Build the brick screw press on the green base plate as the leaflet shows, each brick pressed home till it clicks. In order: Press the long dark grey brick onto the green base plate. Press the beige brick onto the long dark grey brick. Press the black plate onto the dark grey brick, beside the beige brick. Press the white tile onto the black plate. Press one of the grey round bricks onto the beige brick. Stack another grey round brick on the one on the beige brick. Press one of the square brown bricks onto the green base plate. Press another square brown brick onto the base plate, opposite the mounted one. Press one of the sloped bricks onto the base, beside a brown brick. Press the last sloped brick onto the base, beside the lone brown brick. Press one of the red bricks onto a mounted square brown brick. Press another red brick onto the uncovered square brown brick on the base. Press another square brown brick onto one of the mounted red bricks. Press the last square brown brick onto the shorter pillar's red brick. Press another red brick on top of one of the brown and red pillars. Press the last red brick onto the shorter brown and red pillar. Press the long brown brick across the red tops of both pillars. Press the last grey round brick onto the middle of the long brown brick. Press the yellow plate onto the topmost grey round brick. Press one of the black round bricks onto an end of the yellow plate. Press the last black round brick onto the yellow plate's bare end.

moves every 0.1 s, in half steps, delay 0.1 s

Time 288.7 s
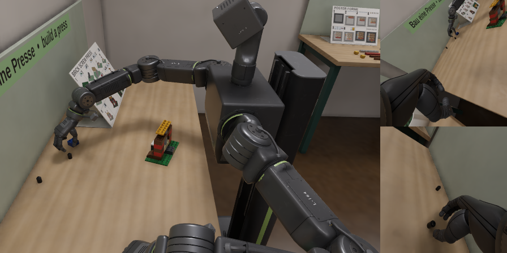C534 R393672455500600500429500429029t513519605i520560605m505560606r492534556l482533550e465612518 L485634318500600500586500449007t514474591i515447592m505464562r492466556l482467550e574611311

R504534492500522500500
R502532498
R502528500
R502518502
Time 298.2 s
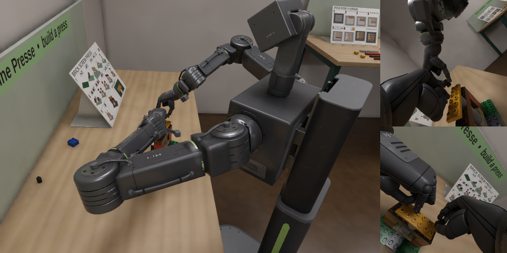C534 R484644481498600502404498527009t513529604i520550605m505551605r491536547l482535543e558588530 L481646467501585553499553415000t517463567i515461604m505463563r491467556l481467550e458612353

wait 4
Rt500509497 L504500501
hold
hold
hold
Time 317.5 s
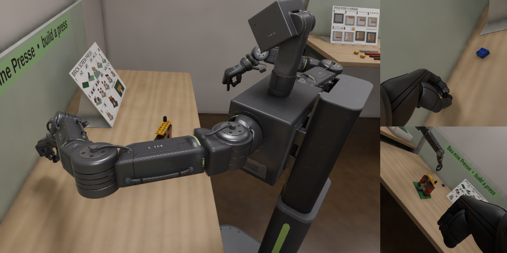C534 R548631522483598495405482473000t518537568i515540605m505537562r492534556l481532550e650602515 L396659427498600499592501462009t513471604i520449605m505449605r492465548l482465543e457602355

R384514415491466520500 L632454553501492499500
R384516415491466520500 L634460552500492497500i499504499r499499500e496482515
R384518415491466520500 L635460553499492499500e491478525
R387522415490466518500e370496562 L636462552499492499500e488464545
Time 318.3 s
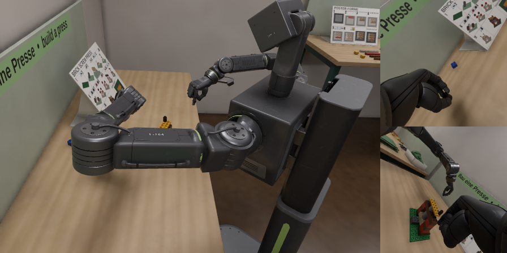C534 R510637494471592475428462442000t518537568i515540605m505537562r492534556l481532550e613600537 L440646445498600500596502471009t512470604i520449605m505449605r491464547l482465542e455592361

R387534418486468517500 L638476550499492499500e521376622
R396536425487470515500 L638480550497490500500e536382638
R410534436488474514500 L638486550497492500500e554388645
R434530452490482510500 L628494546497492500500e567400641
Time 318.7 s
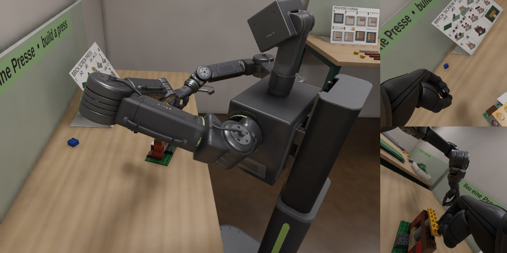C534 R492642481470588463443452434000t518537568i515540605m505537562r492534556l481532550e588607539 L462642454497600500597503475009t512470604i520449605m505449605r491464547l482465542e457573380

R457524467493488507500 L611502540e574416626
R475516480 L584510530500494500500e569438600
R487508490499496504500 L558512519e553460572
L534510509e533480543
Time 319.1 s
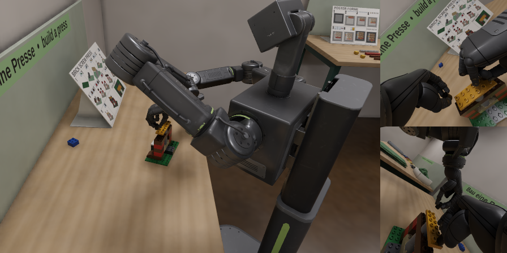C534 R484646476469585457450447432000t518537568i515540605m505537562r492534556l481532550e577615536 L479643460497600499598503478009t512470604i520449605m505449605r491464547l482465542e469558401

L517506503e515492521
R500500497
hold
hold
R501506499501500499500 L501502499t500490496i499506498m500506498e504496504
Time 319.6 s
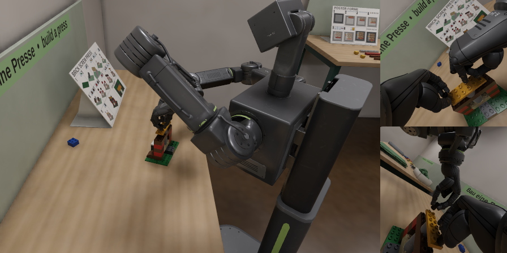C534 R484647476469584456451447431000t518537568i515540605m505537562r492534556l481532550e576616536 L482644462497600499598503479009t512470604i520449605m505449605r491464547l482465542e473556406

R501512499 L504504499501502499500t500488496i499507498m500507498e508492506
R501518499 L504506499t500487496e514488509
R501518499 L506506497501504499500t501487496e514488506
R501518499
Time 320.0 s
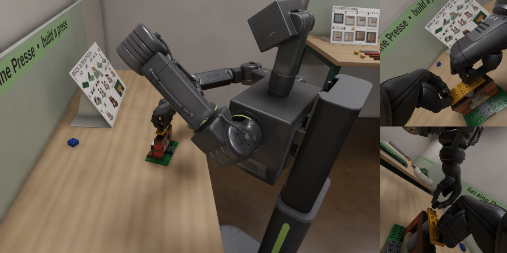C534 R484649476469585457450447431000t518537568i515540605m505537562r492534556l481532550e576616536 L482645462498600500598502478008t512470604i520450605m505449605r491464547l482465542e474554407

R501516499
hold
hold
R500506497
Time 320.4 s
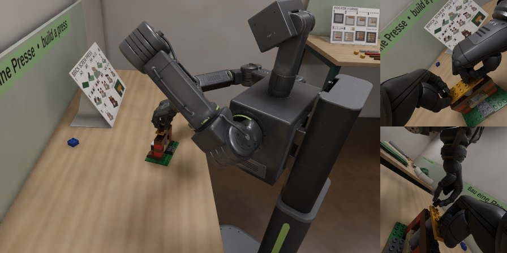C534 R484650476469585457450447431000t518537568i515541605m505537562r492534556l481532550e576618536 L483645461498600500597502477008t512470604i520450605m505449605r491464547l482465542e475553408

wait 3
Ri500498499
L497500497
hold
Ri499500500
hold
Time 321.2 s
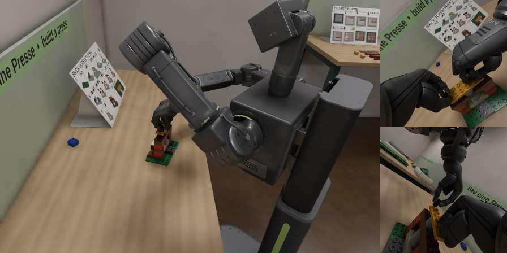C534 R484650476469585457450447431000t518537568i514541605m505537562r492534556l481532550e576618536 L483645461498600500597502477008t512470604i520450605m505449605r491464547l482465542e475553407

Ri500499500
Ri500497499
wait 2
Ri500497499
L499502499501500501500
hold
Ri500497499 L500506497
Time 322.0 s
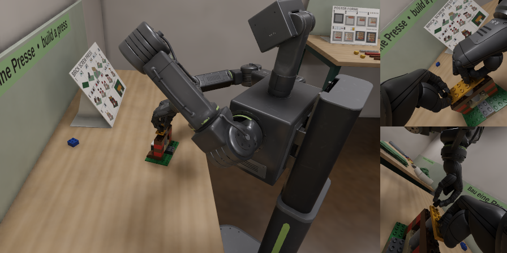C534 R484650476469585457450447431000t518537568i514541605m505537562r492534556l481532550e576618536 L482646461498600500597502477008t512470604i520450605m505449605r491464547l482465542e475553407

L501506499
L501510499
L500512500
L499514499
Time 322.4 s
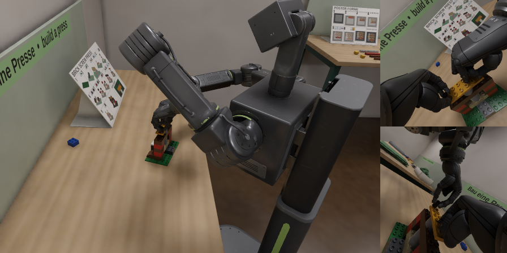C534 R484650476469585457450447431000t518537568i514540605m505537562r492534556l481532550e576618536 L483647461497600500597503477008t512470604i520450605m505449605r491464547l482465542e475554408

Ri500497499 L499516499t502487496m500508497
L501518499
hold
L501510496
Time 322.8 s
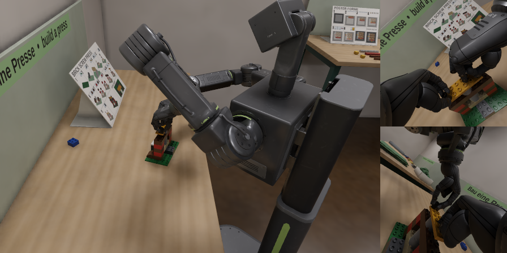C534 R484650476469585457450447431000t518537568i514541605m505537562r492534556l481532550e576618536 L483648462497600501597503477008t512470604i520451605m505449605r491464547l482465542e475555409

L499510493
L496510496
L494508497
Ri501496498 L496508501
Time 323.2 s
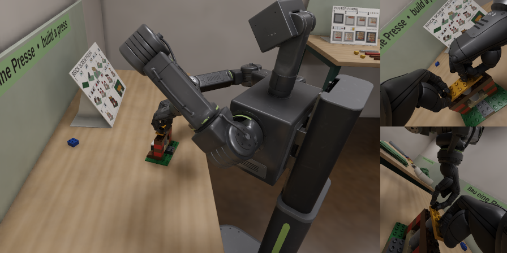C534 R484650476469585457450447431000t518537568i514541605m505537562r492534556l481532550e576618536 L483648461497600501597503477007t512470604i520451605m505449605r491464547l482465542e474555409

L499508501
Ri501495498 L501508501
Ri500498500 L503508497
hold
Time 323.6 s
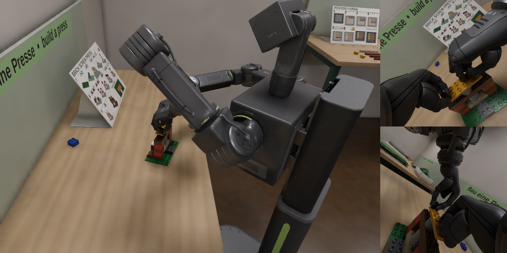C534 R484650476469585457450447431000t518537568i514541605m505537562r492534556l481532550e576618536 L482648462497600501597503477007t512470604i520451605m505449605r491464547l482465542e474556409

Ri500496499 L500508497
Ri501494498
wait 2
L500502497t502490497i499504499m500506498
L500498497t501497499i499501499m500502499
Lt500501500i500499500m500499500
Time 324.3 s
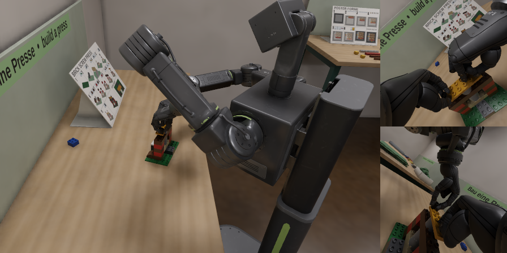C534 R484650476469585457450447431000t518537568i514540605m505537562r492534556l481532550e576618536 L483648461497600501597503477008t512470604i520451605m505449605r491464547l482465542e474555409

Lt500501500i500499500m500499500
L501500496t500502500i500498500m500498500
Ri501495498 Lt500502500i500498500m500498500
Lt500506500i500495500m500495500r500500501l500500501
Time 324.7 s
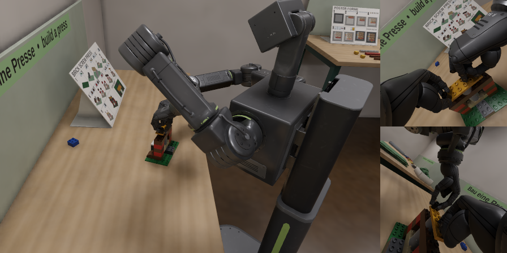C534 R484650476469585457450447431000t518537568i514540605m505537562r492534556l481532550e576618536 L483648461497600500597503477012t512472605i520449605m505447605r491464547l482465542e474555409

Lt500508500i500491500m500493500r500501504l501502502
L500494500t500507500i500491500r500501503l500501503
Ri501494498 L500486500i500496500r500501506l501502503
L500476500r500501504l500501504
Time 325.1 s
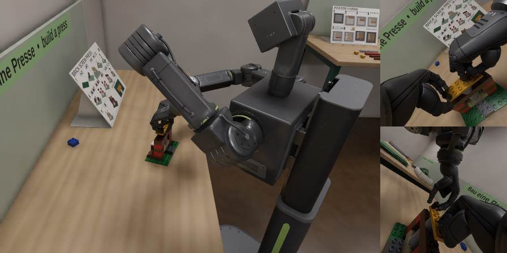C534 R484650476469585457450447431000t518537568i515540605m505537562r492534556l481532550e576618536 L483648461497600500597503477027t512480605i520440605m505440605r491465550l482466544e474555409

L501472499i500501500m501500500r500500504
L501470499r500500502l500500502e509480486
L501474499l501500501
L501482499l501500501
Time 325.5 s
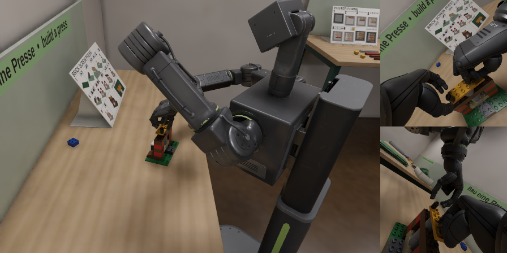C534 R484650476469585457450447431000t518537568i515540604m505537562r492534556l481532550e576618536 L483644461497600501597503477029t512481605i520439605m505440605r491466555l482467548e475553407

Ll500500501
Ri500495498
hold
Ri500496498
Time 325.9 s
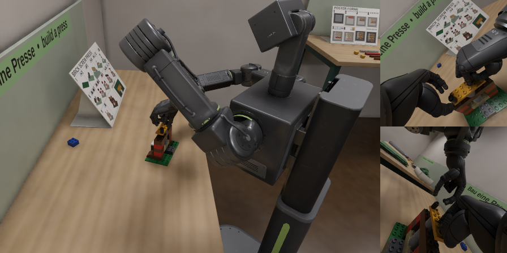C534 R484650476469585457450447431000t518537568i515539604m505537562r492534556l481532550e576618535 L483642461497600500597503477029t512481605i520439605m506440605r491466556l482468550e476551406

hold
Ri500497499 L499496499
R501504499 L499490499e511488497
R501502499 L490478490500504500500e510480476
R501500499 L471466473500512500500e498478441
R501498499 L443460455500520500500e478486396
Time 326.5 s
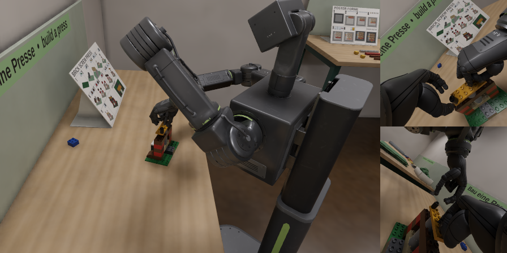C534 R484650476469585457450447431000t518537568i515540604m505537562r492534556l481532550e576618536 L482641461497600500597503477029t512481605i520439605m506440605r491466556l482468550e477550404

R500496497 L415460441500528500500e454512358
R500494497 L395466435500532500500e435554329
R500492497i500498499 L386472432499536499500e429594315
R501488499 L382478427500536500500e441622312
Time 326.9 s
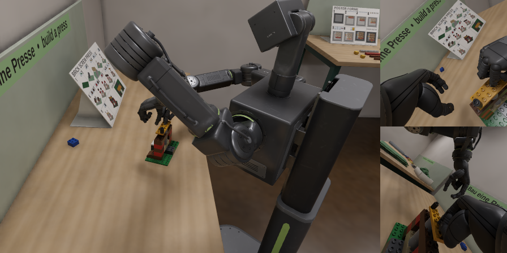C534 R484650476469585457450447431000t518537568i515538604m505537562r492534556l481532550e576617536 L470634453498600501593502463029t512481605i520439605m506440605r491466556l482468550e471550384

R501484499 L384482420500536500500e463636324
R506470503504500499500i499504501 L391484413499534501500e486638336
R513452507509500494500 L398486404499534501500e509634352
R525438520517500489500 L413488390499534501500
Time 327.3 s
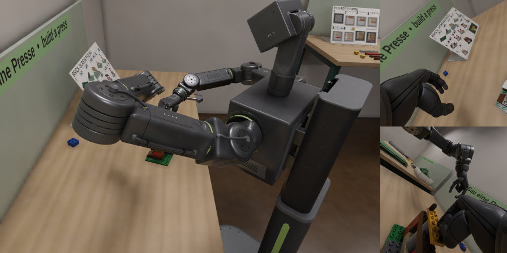C534 R484648476470585457450448431000t518536568i515537603m505537562r492534556l481532550e576616536 L451631441499600501583501445029t512481605i520439605m506440605r491466556l482468550e463571354

R542432537526500481500 L430490379499536501500
R559436552534500475500 L454492369499536501500
R568440562537500472500i500501500e541404508 L478494365499536501500
R574450568540500472500e542416503 L498496363500536500500
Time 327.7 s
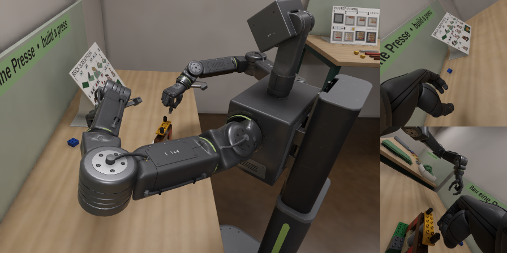C534 R489638481477592469446461425000t518536568i515538604m505537562r492534556l481532550e580603538 L438629422499600501571501430029t512481605i520440605m506440605r491466556l482468550e470590331

R577460570541500471500i500503501 L516500364500538500500
R573476566537500472500 L529502366499538499500e594592434
R561496555532500475500i499504501 L537506366497538500500e598570444
R543506539523500481500i499501500 L542510368497536500500e601542449
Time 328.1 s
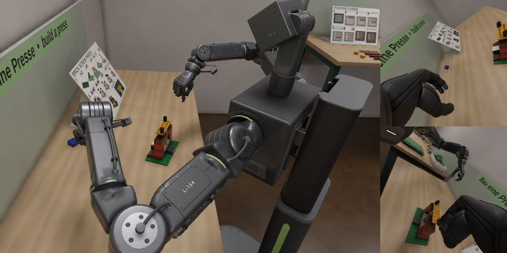C534 R502631493492599490442487420000t518536568i515538604m505537562r492534556l481532550e588591539 L439629400499600502555502416029t512481605i520440605m506440605r491466556l482468550e485608317

R525506523 L542514371497536500500e603522453
L534520386496532499500e587504463
L523522408496526499500e564490474
L512518441497518500500e544484482
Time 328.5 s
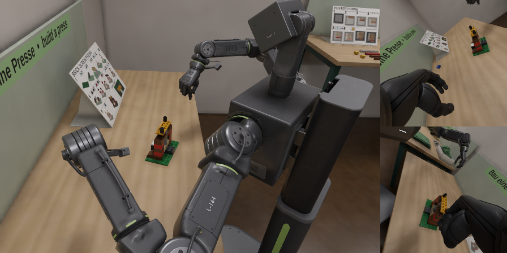C534 R507632498500600500441500419000t518536568i515537604m505537562r492534556l481532550e590589539 L445631379499600502537502407029t512481605i520440605m506440605r491466556l482468550e503615309

L506512469e518488493
R501500501
hold
hold
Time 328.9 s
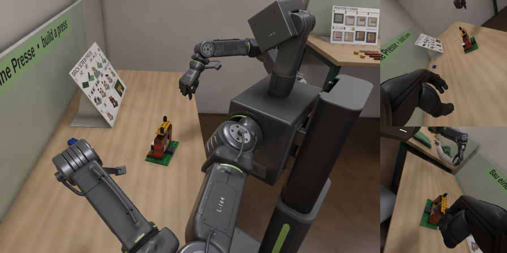C534 R507632498500600500441500419000t518536568i515537604m505537562r492534556l481532550e590589539 L446634371499600501530501405029t512481605i520440605m506440605r491466556l482468550e508613307

hold
hold
hold
R504500501 L504498501
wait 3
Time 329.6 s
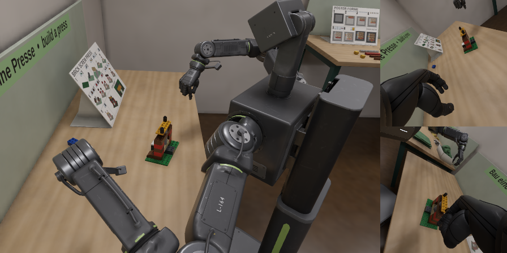C534 R508632499500600500441500419000t518536568i515537604m505537562r492534556l481532550e590589539 L447634371499600500530501405029t512481605i520440605m506440605r491466556l482468550e508613307

hold
Rt500501502i499504502m500500501
Rt499500513i498516504m500501510r500499504l500500501
Rt497486531i500533504m499509527r499501521l501498512
Rt495461533i502541500m498533538r498523542l499509532
Rt496457521i504534497m499550530r498546541l495536538
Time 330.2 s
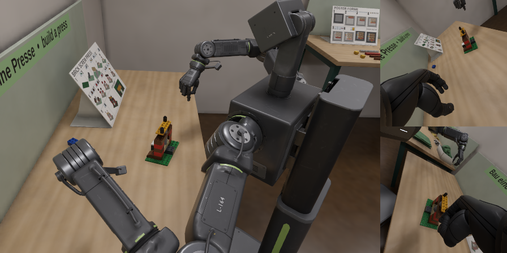C534 R508632499500600500441500419000t517535583i513554608m505538575r492532563l482531554e590589539 L447634371499600500530501405029t512481605i520440605m506440605r491466556l482468550e508613307

Rt498468505i504520496m500536514r499553522l494552522
Rt499485498i502508498m500520501r500530504l496544502
Rm500509499r500516498l500521495
Rl501507497
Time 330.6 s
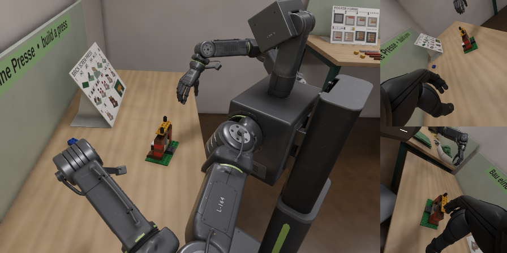C534 R508632499500600500441500419081t513492604i518588604m504583605r490583604l476579590e590589539 L447634371499600500530501405029t512481605i520440605m506440605r491466556l482468550e508613307

Rl500503499
Rl500502499
hold
hold
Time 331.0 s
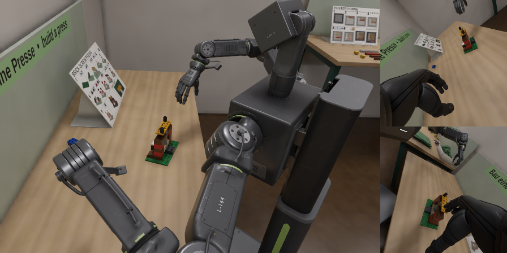C534 R508632499500600500441500419081t512490603i518589604m503589605r490590602l476587586e590589539 L447634371499600500530501405029t512481605i520440605m506440605r491466556l482468550e508613307

Rl500501499
hold
hold
hold
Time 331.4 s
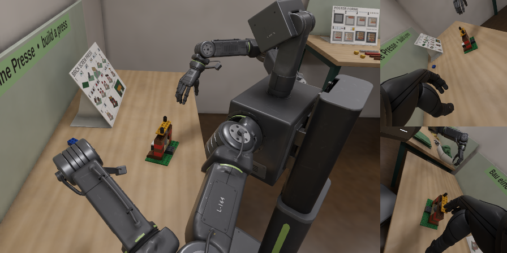C534 R508632499500600500441500419081t512490603i518589604m503589605r490590602l477586587e590589539 L447634371499600500530501405029t512481605i520440605m506440605r491466556l482468550e508613307

hold
hold
hold
hold
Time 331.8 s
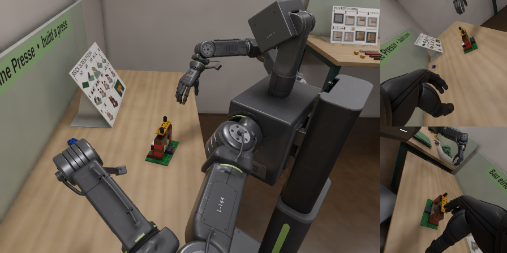C534 R508632499500600500441500419081t512490603i518589604m503589605r490590602l477585587e590589539 L447634371499600500530501405029t512481605i520440605m506440605r491466556l482468550e508613307

done
